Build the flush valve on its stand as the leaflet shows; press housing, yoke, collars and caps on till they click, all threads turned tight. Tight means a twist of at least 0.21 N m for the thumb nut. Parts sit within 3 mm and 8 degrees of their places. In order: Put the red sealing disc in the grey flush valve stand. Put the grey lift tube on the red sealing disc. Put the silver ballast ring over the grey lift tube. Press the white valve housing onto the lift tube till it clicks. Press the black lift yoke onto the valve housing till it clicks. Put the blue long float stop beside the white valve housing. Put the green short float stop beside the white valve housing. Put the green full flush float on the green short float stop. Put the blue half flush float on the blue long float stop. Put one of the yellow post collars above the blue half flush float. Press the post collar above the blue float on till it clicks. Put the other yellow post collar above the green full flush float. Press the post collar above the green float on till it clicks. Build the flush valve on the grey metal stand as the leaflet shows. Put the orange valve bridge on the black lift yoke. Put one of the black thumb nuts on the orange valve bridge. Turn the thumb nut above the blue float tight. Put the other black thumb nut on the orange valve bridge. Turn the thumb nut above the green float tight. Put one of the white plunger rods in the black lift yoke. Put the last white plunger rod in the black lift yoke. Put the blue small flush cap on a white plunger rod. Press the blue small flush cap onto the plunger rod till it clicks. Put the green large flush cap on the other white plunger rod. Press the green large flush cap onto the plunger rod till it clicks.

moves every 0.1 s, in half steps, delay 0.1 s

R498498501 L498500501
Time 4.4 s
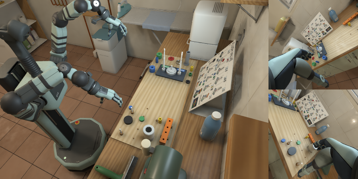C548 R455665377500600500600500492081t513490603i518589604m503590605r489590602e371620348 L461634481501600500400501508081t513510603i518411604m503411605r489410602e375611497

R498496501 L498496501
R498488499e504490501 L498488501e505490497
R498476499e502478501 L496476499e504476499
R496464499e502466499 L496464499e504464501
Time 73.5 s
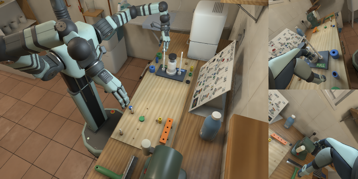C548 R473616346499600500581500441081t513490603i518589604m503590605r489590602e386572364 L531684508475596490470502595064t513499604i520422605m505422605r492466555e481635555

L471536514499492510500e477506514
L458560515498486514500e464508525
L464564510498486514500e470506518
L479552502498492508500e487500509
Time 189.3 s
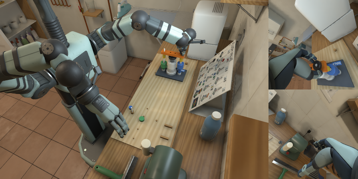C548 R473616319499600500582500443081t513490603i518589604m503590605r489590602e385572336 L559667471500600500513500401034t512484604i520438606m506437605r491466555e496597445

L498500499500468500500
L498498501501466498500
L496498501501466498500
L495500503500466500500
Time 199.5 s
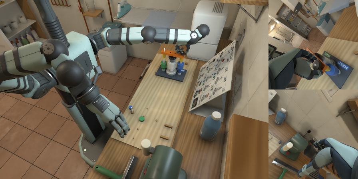C548 R473616319499600500582500443081t513490603i518589604m503590605r489590602e385572336 L559668471500600500581500441034t513484605i520437606m506437605r492466555e505620450

hold
Le503516503
Lt500498500i500502500m500502500
L496498501501500498500t500494500i500506500m500505500
Lm500506500
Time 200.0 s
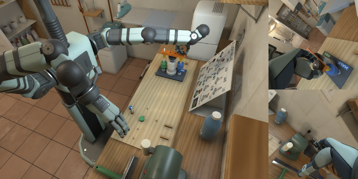C548 R473616319499600500582501443081t513490603i518589604m503590605r489590602e385572336 L559668471500600500581500441034t513484605i520437606m506437605r492466555e505621450

L494498500t500495500i500506500m500506500
Lt500499500i500506500m500506500
L496498501500504500500t500495499i500503499m499502499e498488493
L496498501500512500500t501485496i499506498m499506497r500500498
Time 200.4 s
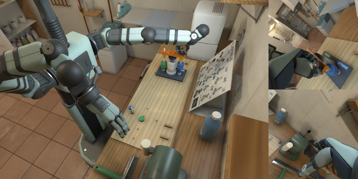C548 R473616319499600500582500443081t513490603i518589604m503590605r489590602e385572336 L559667471500600500581500441025t513480605i520443606m506443606r492466555e505621449

L496498501500532500500t502475491i499510496m499509495
L496498501500554500500t502473490i498512496m500511495r500500497e475446459
L494498500501578498500i498513496m500511496
L493496502501592498500r500500498
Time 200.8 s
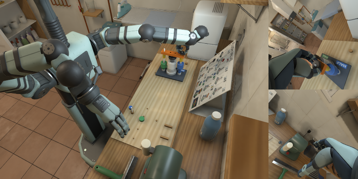C548 R473616319499600500582501443081t513490603i518589604m503590605r489590602e385572336 L560668471500600500566500425021t513478604i520444605m505444605r492466553e502612444

L495496503502600501500r500500498
L495496503502604501500r500500498
L495496503501602498500e446420505
L497496503501602498500i499514496r500500498
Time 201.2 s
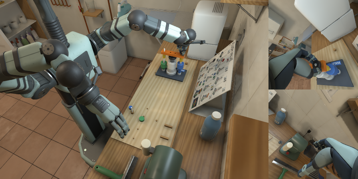C548 R473616319499600500582501443081t513490603i518589604m503590605r489590602e385572336 L559668471500600500500500400021t514477604i519443605m505444605r492466551e491592441

L497496503500602500500
L497496503500604500500
L497496503500604500500t500476491r500499498
L498496501500604500500
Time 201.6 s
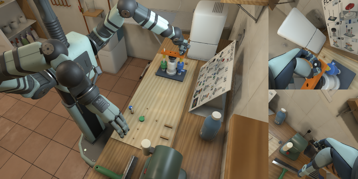C548 R473616319499600500582501443081t513490603i518589604m503590605r489590602e385572336 L559668470500600499432499427021t514477604i521443606m505444605r492466549e482578446

L498496501500602500500
L498496501500602500500
L498496501498602499500r500499499
L498496501498604499500
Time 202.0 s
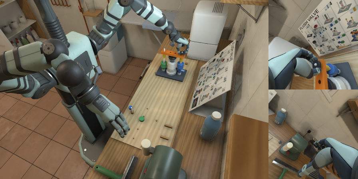C548 R473616319499600500582501443081t513490603i518589604m503590605r489590602e385572336 L559668470500600500400500502021t512477604i521443606m505444605r492465547e481573467

L498496501500606500500
L496496499500606500500
L496496499500604500500
L497498497500604500500
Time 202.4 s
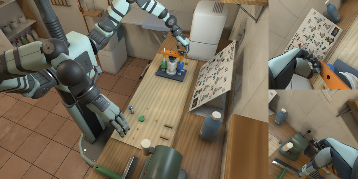C548 R473616320499600500582500443081t513490603i518589604m503590605r489590602e385572336 L559668470500600499423501564021t512477604i521444605m505444605r492464547e486579480

L495498496500602500500
L495498496500600500500
L495498496500590500500
L496498501501580498500t504474491e531598530
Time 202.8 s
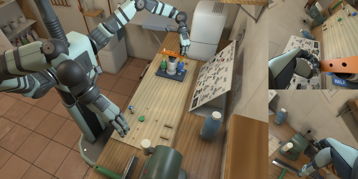C548 R473616320499600500582500443081t513490603i518589604m503590605r489590602e385572336 L559668470500600499487501599021t511478604i520445605m505445605r492464547e496597492

L496498501501568498500e521566508
L494496500499542502500
hold
hold
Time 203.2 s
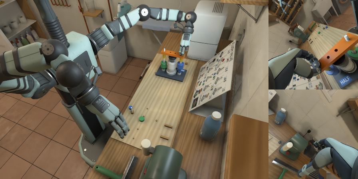C548 R473616319499600500582501443081t513490603i518589604m503590605r489590602e385572336 L559668471501600500534500594021t513478604i521444605m505444605r492464547e500612495

hold
L492498500500498500500t502481494i498511497m500508497
L494498498500492500500t501494499i499504499m500503499
L494498498500470500500t501500500i500499500m500500499
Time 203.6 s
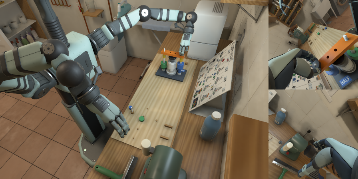C548 R473616319499600500582501443081t513490603i518589604m503590605r489590602e385572336 L559668471501600499535500594021t512477604i521444606m505444605r492464547e500612495

L493498496500444500500t500501500m500499500
L493498496500422500500i500499500e465406490
L494496498500406500500t501500500i500499500m500499500e454392478
L496496501500398500500t502501500i500497500m500497500
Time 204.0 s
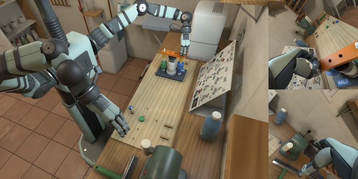C548 R473616320499600500582500443081t513490603i518589604m503590605r489590602e385572336 L559668470500600499490501600026t511481605i521443606m505443605r492464547e493594494

L496496501501396498500t502504500i500495500m500495500r500501502
L496498501501398498500m500495500r500502505
L497498503500396500500t500502500m500497500r500502505
L499498502500398500500i499499500m500499500r500501505
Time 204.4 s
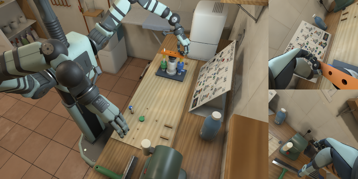C548 R473616319499600500582501443081t513490603i518589604m503590605r489590602e385572336 L559668470500600499431501572033t513483605i521438606m505438605r492465548e485581488

L498498499501398498500r500500504
L496498499501396498500r500500503
L497498497500398500500r500500502
L499496496500398500500
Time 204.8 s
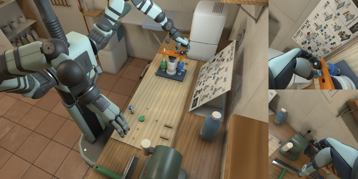C548 R473616320499600500582500443081t513490603i518589604m503590605r489590602e386572336 L559668471501600499400501504034t513484605i520437606m505437605r492466554e480573473

L499498498500396500500r500500501
L499500498500396500500
L498500499500396500500
L500500500500396500500
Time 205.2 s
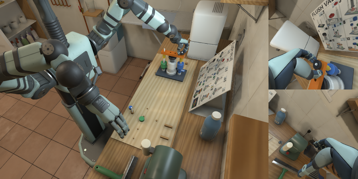C548 R473616319499600500582500443081t513490603i518589604m503590605r489590602e385572336 L559668470500600499424500436034t512484605i520437606m505437605r492466555e482576455

L498500499500400500500
L496500499500422500500
L496500499500448500500
L497498503500462500500
